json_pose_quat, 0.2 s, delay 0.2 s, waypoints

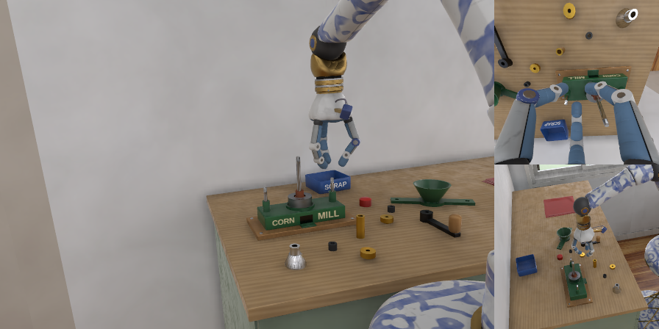R 554 37 168, 0 0 -100, 54 84 0, 31, tips 0 -23 146, 20 12 147, -20 12 146. Base. Camera -213 364 369, 96 -17 -23, -19 -98 -8
{"arm": {"position": [0.554, 0.037, 0.168], "rotation": [0.000, -0.282, -0.959, 0.001], "gripper": 0.031, "thumb": [0.000, -0.023, 0.146], "index": [0.020, 0.012, 0.147], "middle": [-0.020, 0.012, 0.146]}, "base": [0.000, 0.000, 0.000]}

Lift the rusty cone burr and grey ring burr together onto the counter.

{"arm": {"position": [0.615, 0.084, 0.204], "rotation": [0.001, -0.269, -0.963, -0.001], "gripper": 0.030, "thumb": [0.000, -0.023, 0.147], "index": [0.019, 0.011, 0.147], "middle": [-0.019, 0.011, 0.146]}}
